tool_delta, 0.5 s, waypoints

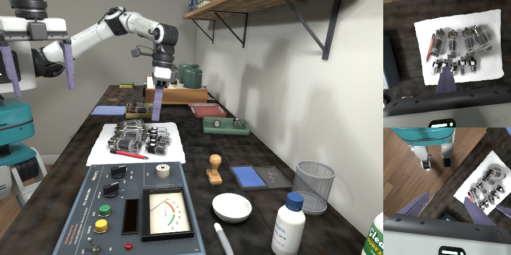R -368 141 643, -2 100 10, 76 -5 65, 112. L -109 257 802, -12 99 -2, -18 0 98, 0. Camera 369, 2 34 94, 100 -5 0

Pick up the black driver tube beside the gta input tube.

R500500500500500500500 L472507509496500535531
